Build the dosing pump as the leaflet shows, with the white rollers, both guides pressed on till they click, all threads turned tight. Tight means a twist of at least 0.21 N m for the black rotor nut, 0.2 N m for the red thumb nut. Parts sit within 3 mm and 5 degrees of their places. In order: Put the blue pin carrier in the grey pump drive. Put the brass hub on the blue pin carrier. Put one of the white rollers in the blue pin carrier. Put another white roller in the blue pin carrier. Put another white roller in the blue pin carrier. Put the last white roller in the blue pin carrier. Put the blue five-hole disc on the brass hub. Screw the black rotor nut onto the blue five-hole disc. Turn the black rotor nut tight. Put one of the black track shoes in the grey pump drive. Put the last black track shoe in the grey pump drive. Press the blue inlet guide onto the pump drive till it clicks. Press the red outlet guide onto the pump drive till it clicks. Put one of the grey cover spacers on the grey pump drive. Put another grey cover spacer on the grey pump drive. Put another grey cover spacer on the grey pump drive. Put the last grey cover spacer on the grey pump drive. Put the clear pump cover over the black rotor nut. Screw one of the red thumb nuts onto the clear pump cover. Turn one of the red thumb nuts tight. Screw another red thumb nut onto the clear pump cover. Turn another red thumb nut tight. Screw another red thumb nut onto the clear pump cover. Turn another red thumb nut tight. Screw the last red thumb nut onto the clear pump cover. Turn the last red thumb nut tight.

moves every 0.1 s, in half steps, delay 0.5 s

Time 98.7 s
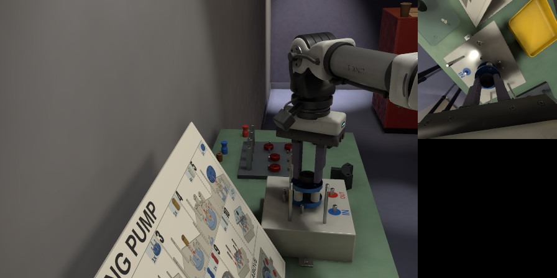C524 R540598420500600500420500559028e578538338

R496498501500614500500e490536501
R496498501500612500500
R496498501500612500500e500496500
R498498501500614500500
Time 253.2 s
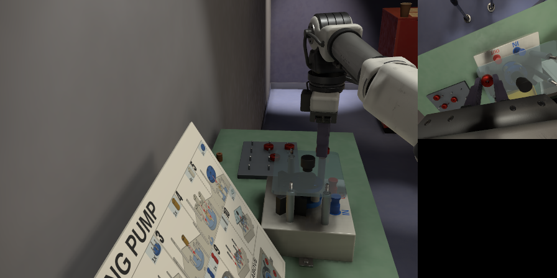C524 R551592436501600500459500409024e565548347

R500498500500504500500
hold
hold
hold
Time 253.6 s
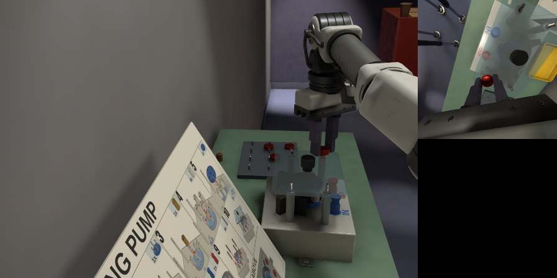C524 R551592436500600500407500463025e564551348

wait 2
R500500500500454500500
R500500500500408500500
R500500500501388502500
R500500500500386500500e515454496
R500500500500386500500
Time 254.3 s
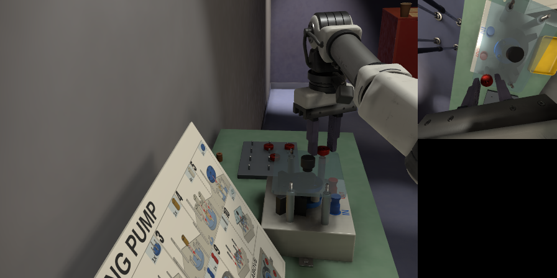C524 R551592436500600500405500468032e564552348

R500500500500388500500
R502500499500388500500
R500500500501388502500
R500500500501386502500e513470501
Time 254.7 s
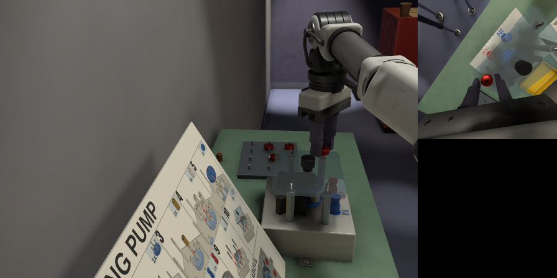C524 R551592436500600500435500424032e566547347

R500500500500386500500e506486500
R500500500502388499500e498508501
R500500500501388502500e501502496
R500500500501388502500e498506499
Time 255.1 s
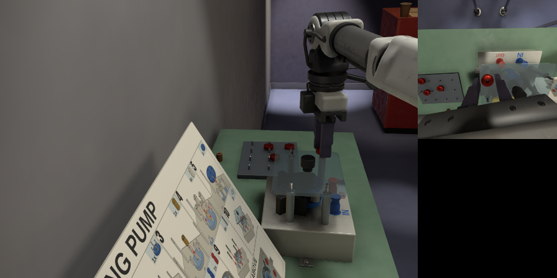C524 R551592436500600499513499401032e569537347

R500500500500386500500e502496499
R500500500500386500500e498504501
R500500500500386500500e502494501
R500500500501388502500e499504498
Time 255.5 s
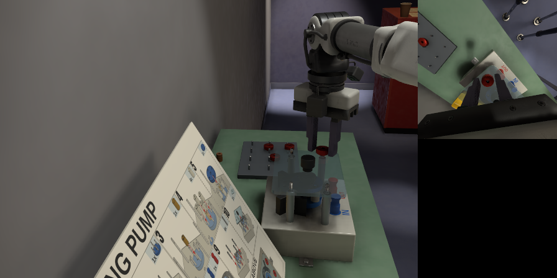C524 R551592436500600500582500443032e571533347

R500500500501388502500e502496499
R500500500500388500500e498504501
R500500500500386500500e502494501
R500500500500386500500e500502500
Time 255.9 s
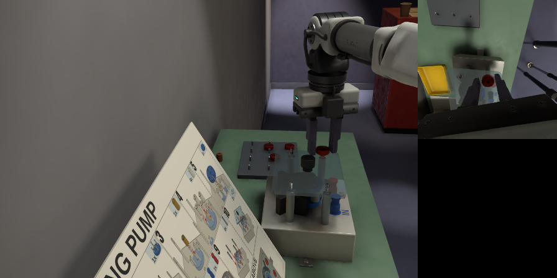C524 R551592436500600499597500523032e571533347

R500500500500386500500e502496499
R500500500501388502500e498504501
R500500500499388502500e502494499
R500500500500388500500e498504501
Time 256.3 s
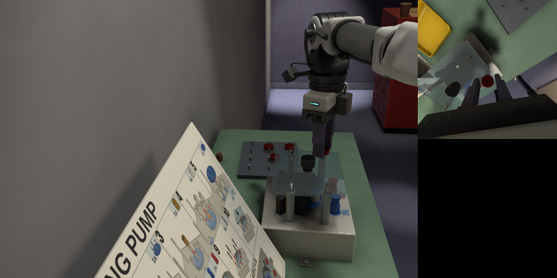C524 R551592436500600500548500588032e571533347

R500500500500386500500e502494501
R500500500500386500500
R500500500500394500500
R500498500500434500500
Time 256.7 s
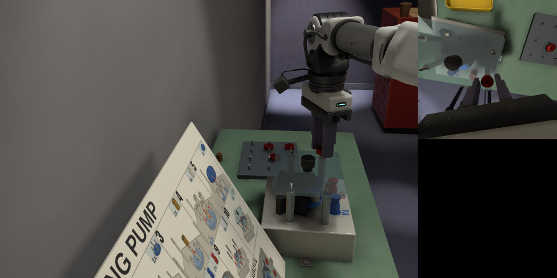C524 R551592436500600500467500594032e571533347

R500500500500476500500
hold
R500500500500500500467
hold
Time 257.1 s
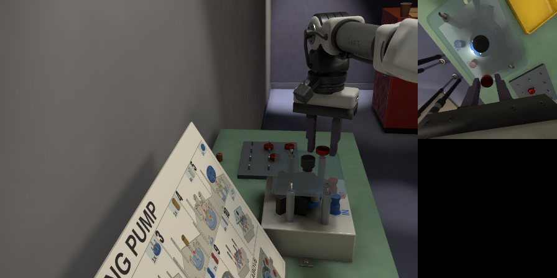C524 R551592436500600500412500548032e572530347

hold
hold
hold
hold
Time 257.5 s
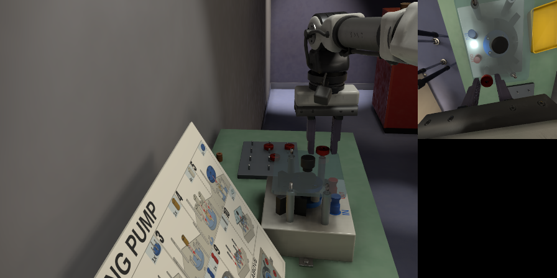C524 R551592436500600500400500510032e574525348

hold
hold
R498500501500544500500e488526495
R498500501500588500500
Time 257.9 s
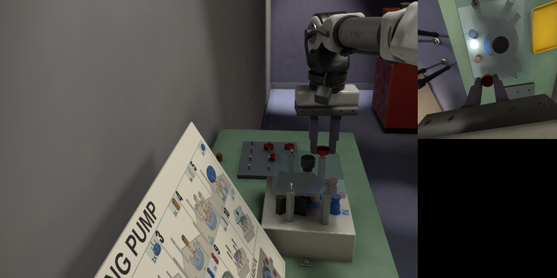C524 R551592436500600500400500510024e574525348

R498500501500606500500
R498500501500608500500
R498500501500608500500e481550497
R498500501500608500500
R498500501500608500500
R496500501500608500500
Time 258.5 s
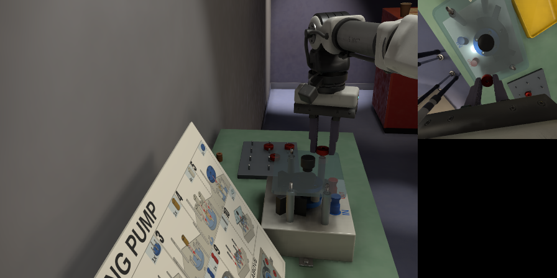C524 R551592436500600500413500549024e572530347

R496500501500608500500e485544504
R496498501500608500500e492522502
R496498501500608500500e498504501
R496498501500608500500e498504501
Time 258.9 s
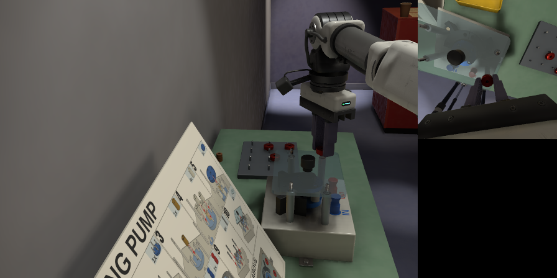C524 R551592436500600500473500596024e568540347

R496498501500608500500e501494502
R496498501500608500500
R496498501500608500500e500500500
R496498501500608500500e500498500
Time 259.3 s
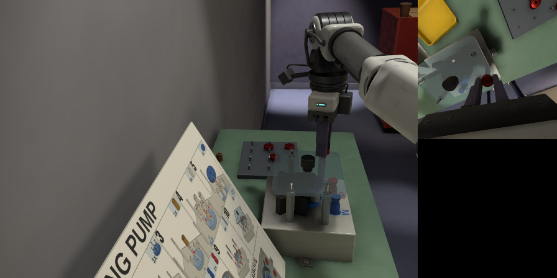C524 R551592436500600500550500587024e566547347

R498498501500608500500e500500500
R498498501500610500500e502494499
R498498501500610500500
R498498501500610500500e499498504
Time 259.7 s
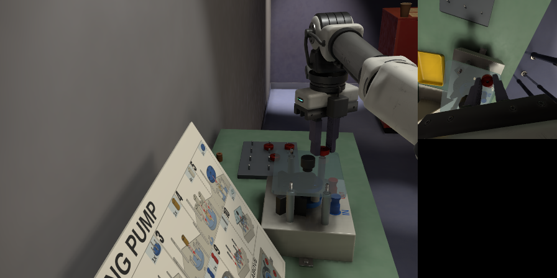C524 R551592436500600500597500525024e566548347

R498498501500610500500e501494502
R498500501500604500500
R499500502500568500500
hold
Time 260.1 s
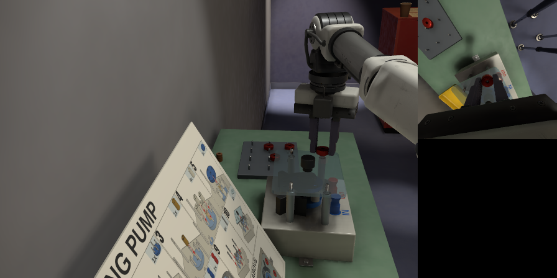C524 R551592436500600500586500450024e566547347

hold
hold
R500500500500502500510
R500500500500502500509
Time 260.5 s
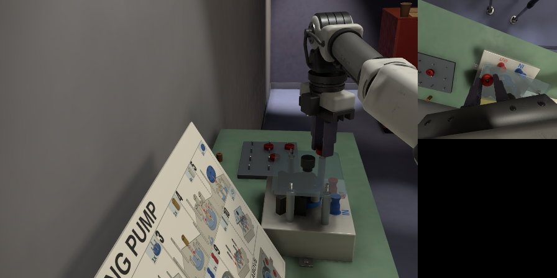C524 R551592436500600500530500405025e565549347

hold
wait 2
R500500500
R501490502500498500500e504478501
R499472502500496500500e513448501
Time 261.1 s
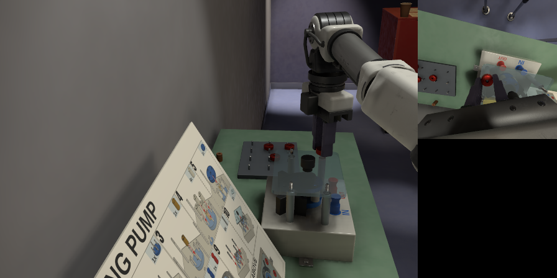C524 R551592436500600500525500403026e565550347

R499462513500488500500e508438512
R498462532500478500500
R498472552500470500500
R495484566500464500500
R496498569500464500500
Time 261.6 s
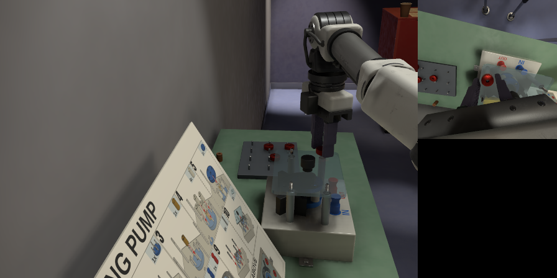C524 R551591436500600500525500403033e565548347

R496514569500464500500
R498526567500464500500
R497534563500462500500
R496538561502462501500e466524557
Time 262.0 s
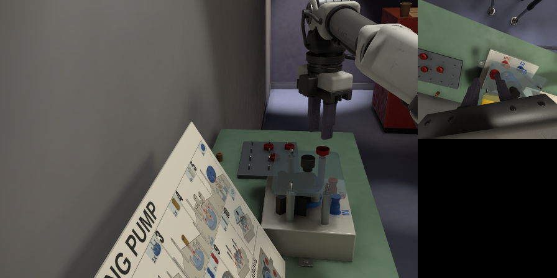C524 R551584442500600500539500408033e564537353

R496540561502464501500e463536556
R496540561500464500500
R498538561500464500500
R498538563501464502500
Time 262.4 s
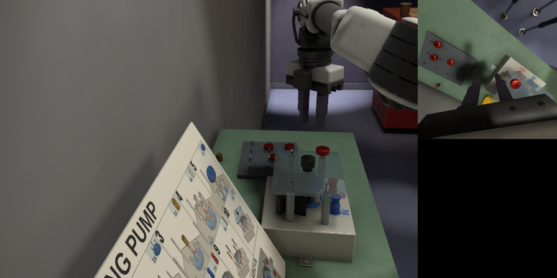C524 R550586457500600499563499422033e557531367

R496540561501464502500
R496540561502464499500
R498540561502464499500
R498540561501464502500
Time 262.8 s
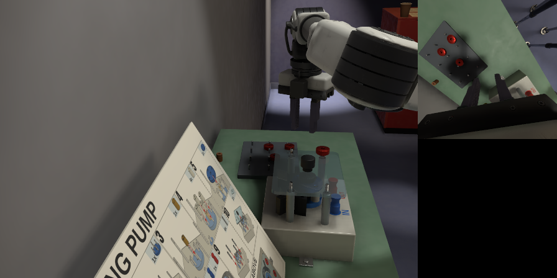C524 R549594470500600499582499442033e550535380

R498540561501462502500
R497536557500464500500
R497532551500470500500
R499528542501476502500
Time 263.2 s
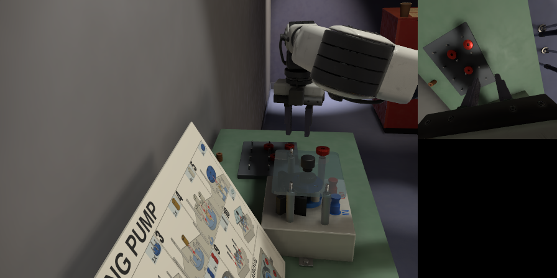C524 R548603483500600499594499466033e546537393

R498520532501482502500
R499512519502488499500
hold
hold
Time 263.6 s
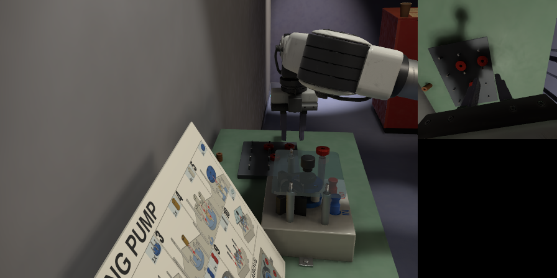C524 R548611496500600499600500493033e544540407

hold
hold
R501512502
R501524502
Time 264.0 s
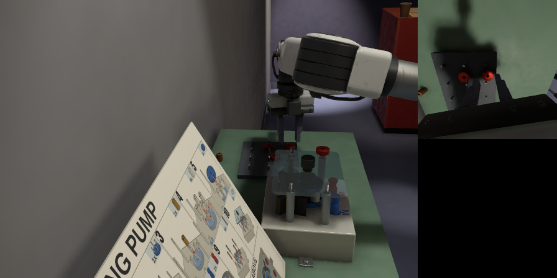C524 R547616503500600500600500508033e544543414

R501528502
R500522500
R502512499
hold
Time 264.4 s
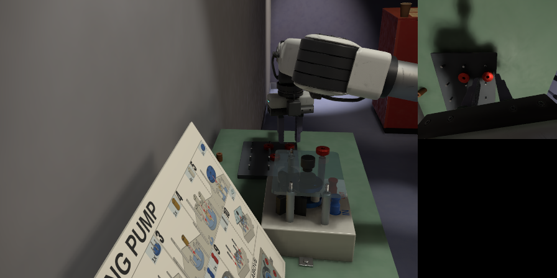C524 R547616503500600500600500508033e544543414

hold
hold
R500500500500502500467
hold
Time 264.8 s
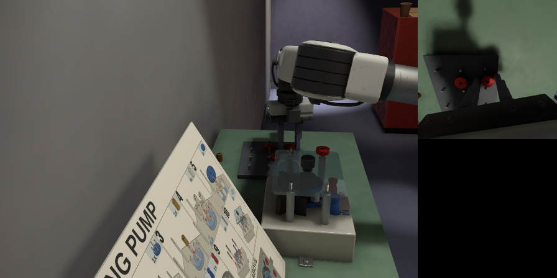C524 R547621503500600500600500508033e544545414

hold
hold
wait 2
R498488501500498500500
R498468499
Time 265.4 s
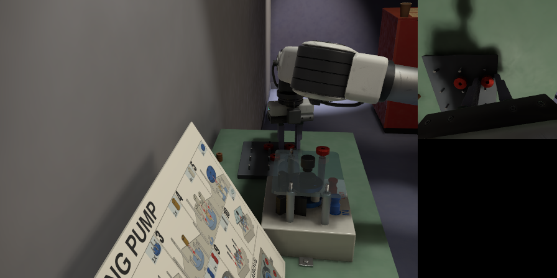C524 R547621503500600500600500507026e544546414

R496450485500490500500
R494442462498478501500
R490442441498468501500
R487446423500464500500
R485450415500464500500e516468413
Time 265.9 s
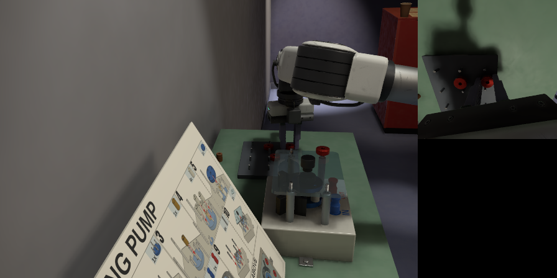C524 R547620504500600500600500507024e544545414

R485450413500464500500e513494411
R485450413500462500500e518498412
R485450413498462501500e524488415
R485450413498462499500e523502419
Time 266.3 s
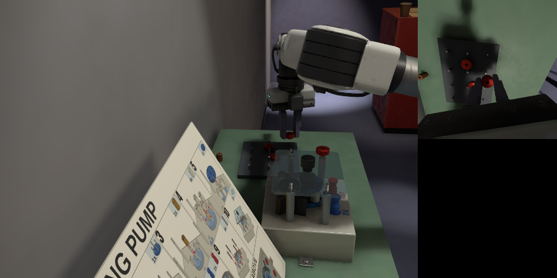C524 R546609496500600500598500522024e545538407

R485450415499462498500e526504422
R483456414500462500500e535492424
R483462409498464501500
R486478412498466501500
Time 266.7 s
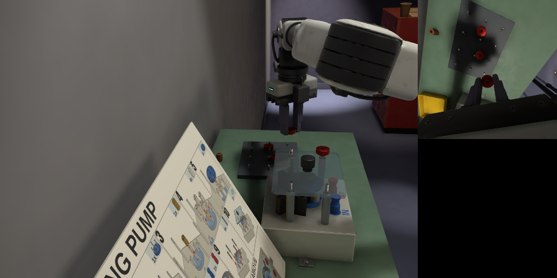C524 R543598478500600501588500547024e549534387

R487500421500468500500
R489514437499474498500
R492518455499480498500
R495512472500488500500
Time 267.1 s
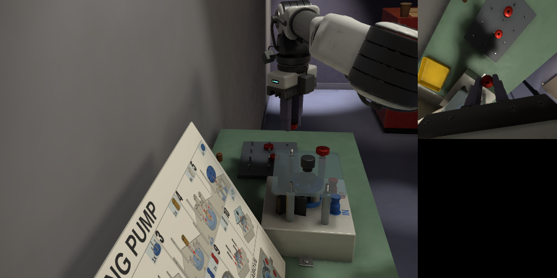C524 R540588459500600500571500570024e555533370

R497506488
hold
R500500500
hold
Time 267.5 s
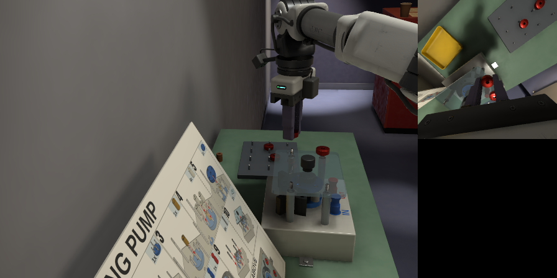C524 R537586442500600500553500585024e564532356

R502502499
R502504499
R499508498
R499510498
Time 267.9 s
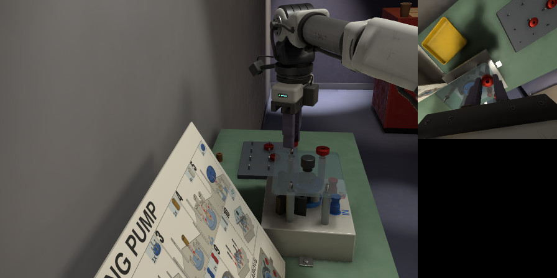C524 R536588439500600500549500587024e566533353

R500510500
R500510500
R501510502
R501510502
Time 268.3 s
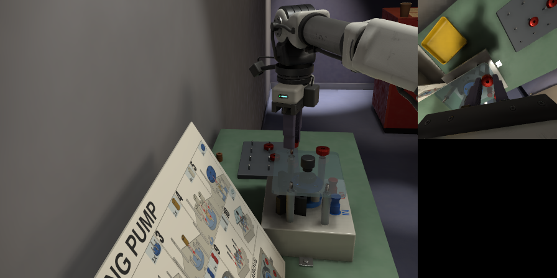C524 R536589439500600500549500587024e566533353

R501510502
hold
hold
R500510500
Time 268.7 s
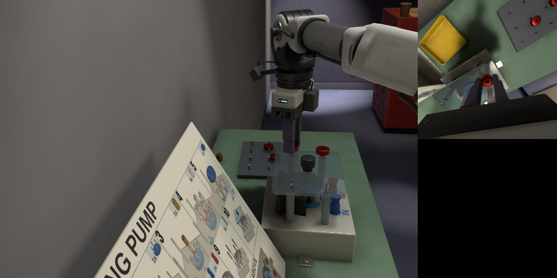C524 R536591438500600500549500587024e566534352

hold
hold
hold
R500502500
R500494500
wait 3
R500496500
R502504499498498501500
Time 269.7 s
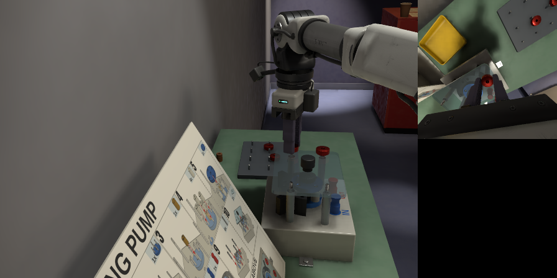C524 R536591438500600500549500587024e566534352

R502508499
R500508500500500500500
R500508500
R500500500
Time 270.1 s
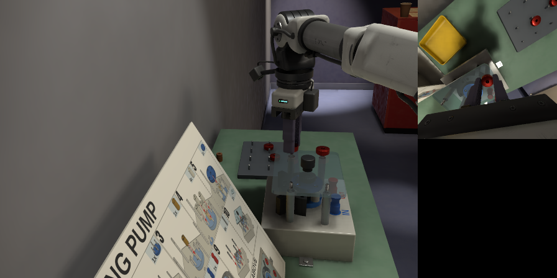C524 R536590439500600500549500587024e566533352

hold
hold
hold
hold
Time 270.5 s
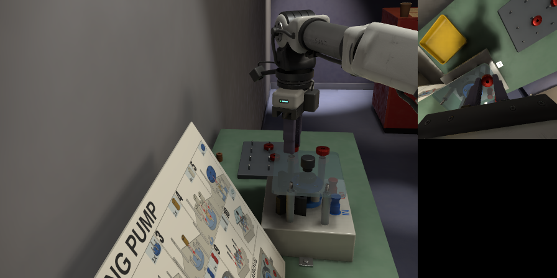C524 R536591438500600500548500588024e566533353

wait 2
R500502500
R502506499
R502508499
hold
R500508500499500498500
R502506499
hold
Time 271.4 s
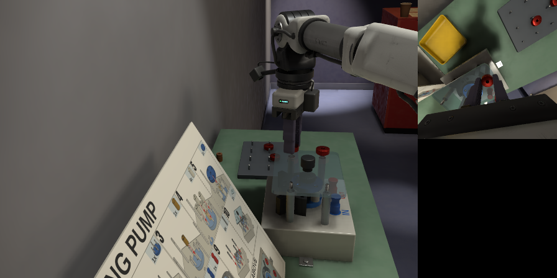C524 R536591438500600500548500588024e566533352

R500506500
R502508501
R504506501
R504506499
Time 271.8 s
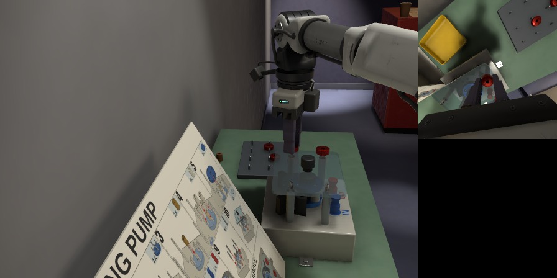C524 R536591438500600500548500588024e566533352

R503506497
hold
hold
R501508498
hold
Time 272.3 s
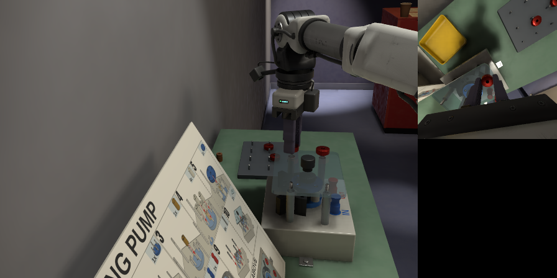C524 R536591438500600500548500588024e566533352

R499506498
hold
R498508501
R501506502
hold
R499508502
R501506504
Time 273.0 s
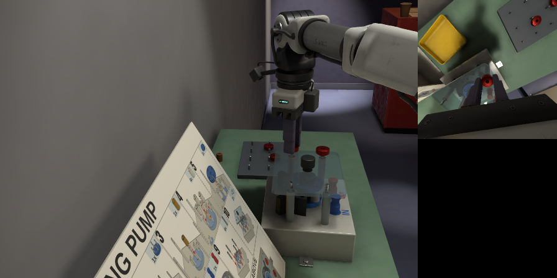C524 R536591438500600500548500588024e566533352

R503506503
R505506503
hold
R507508502
R508506500
R510506499
hold
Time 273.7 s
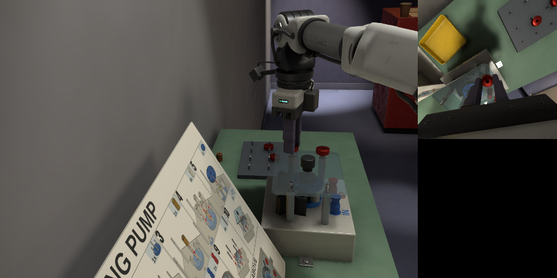C524 R536591439500600500548500588024e565533353

R508506498
R505506496
R501508498
R499508498
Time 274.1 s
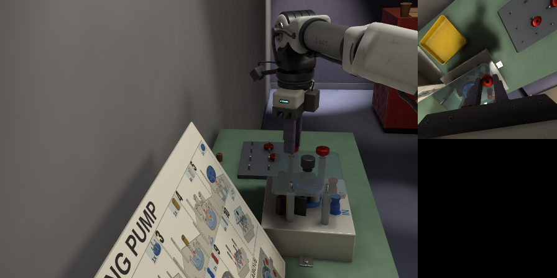C524 R536591439499600500548500588024e566533352

R496506499
hold
R496508501
hold
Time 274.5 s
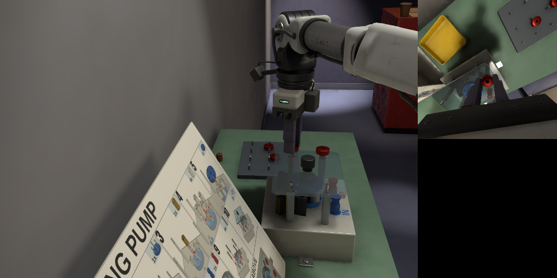C524 R536591438499600500548500588024e566533352

hold
R496506499
R495506497
R493506498
R491508498
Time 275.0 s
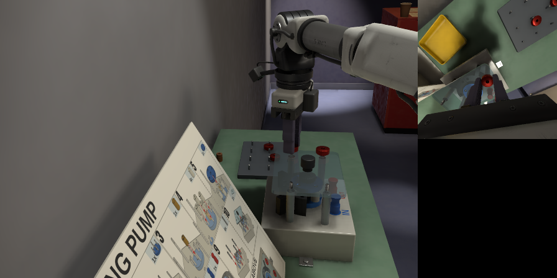C524 R536591438501600500548500588024e566533353

R489506499
R487508497
R498502501500500500500
hold
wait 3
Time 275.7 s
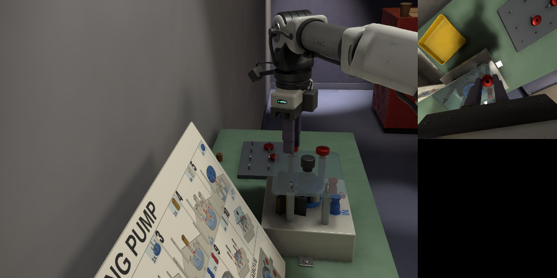C524 R536591438502600500548499588024e565534353

hold
R499506498501500502500
R500508500501500504500
R500512500
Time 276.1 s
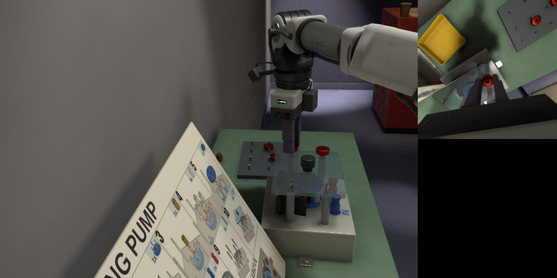C524 R536591439502600500548499588024e565534353

R500514500
hold
hold
R500506500
R500498500
